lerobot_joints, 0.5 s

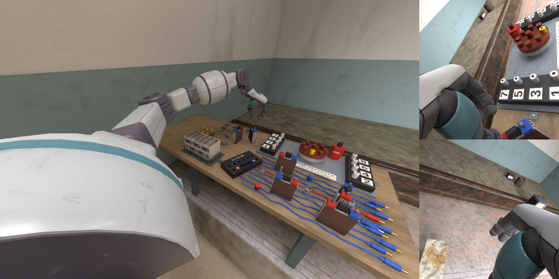R joints 114 39 -44 99 57 -106 42, 805 -215 358, 0 0 -100, 100 -1 0, 119, tips 21 -14 152, 30 130 154, 6 130 155. L joints 95 82 -48 76 95 -63 -33, 733 751 174, 11 14 -98, -94 34 -5, 24, tips 22 -36 153, 33 -81 154, 9 -81 154. Torso joints 344. Base. Head 70 31. Camera 193 85 496, 29 80 -52, 94 -34 0
{"right_j1.pos": 114.5, "right_j2.pos": 39.4, "right_j3.pos": -44.5, "right_j4.pos": 99.0, "right_j5.pos": 57.4, "right_j6.pos": -105.5, "right_j7.pos": 41.5, "right_grip.pos": 100, "right_thumb_x.pos": 21.3, "right_thumb_y.pos": -13.6, "right_thumb_z.pos": 151.9, "right_index_x.pos": 29.9, "right_index_y.pos": 129.6, "right_index_z.pos": 153.6, "right_middle_x.pos": 5.7, "right_middle_y.pos": 130.3, "right_middle_z.pos": 154.5, "left_j1.pos": 94.8, "left_j2.pos": 81.6, "left_j3.pos": -48.4, "left_j4.pos": 75.5, "left_j5.pos": 94.5, "left_j6.pos": -62.8, "left_j7.pos": -33.1, "left_grip.pos": 20, "left_thumb_x.pos": 21.7, "left_thumb_y.pos": -36.1, "left_thumb_z.pos": 153.1, "left_index_x.pos": 33.4, "left_index_y.pos": -80.5, "left_index_z.pos": 154.4, "left_middle_x.pos": 8.7, "left_middle_y.pos": -80.6, "left_middle_z.pos": 154.1, "t1.pos": 343.5, "forward.pos": 0.0, "left.pos": 0.0, "turn_left.pos": 0.0, "pan.pos": 70.0, "tilt.pos": 31.2}

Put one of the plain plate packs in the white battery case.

{"right_j1.pos": 114.5, "right_j2.pos": 39.4, "right_j3.pos": -44.5, "right_j4.pos": 99.0, "right_j5.pos": 57.4, "right_j6.pos": -105.5, "right_j7.pos": 41.5, "right_grip.pos": 100, "right_thumb_x.pos": 21.2, "right_thumb_y.pos": -13.5, "right_thumb_z.pos": 151.9, "right_index_x.pos": 30.0, "right_index_y.pos": 129.5, "right_index_z.pos": 153.6, "right_middle_x.pos": 5.7, "right_middle_y.pos": 130.2, "right_middle_z.pos": 154.5, "left_j1.pos": 92.7, "left_j2.pos": 81.9, "left_j3.pos": -48.8, "left_j4.pos": 75.8, "left_j5.pos": 95.5, "left_j6.pos": -60.3, "left_j7.pos": -33.6, "left_grip.pos": 21, "left_thumb_x.pos": 21.7, "left_thumb_y.pos": -35.8, "left_thumb_z.pos": 153.2, "left_index_x.pos": 33.4, "left_index_y.pos": -80.7, "left_index_z.pos": 154.5, "left_middle_x.pos": 8.7, "left_middle_y.pos": -80.8, "left_middle_z.pos": 154.2, "t1.pos": 344.0, "forward.pos": 0.0, "left.pos": 0.0, "turn_left.pos": 0.0, "pan.pos": 70.0, "tilt.pos": 31.2}
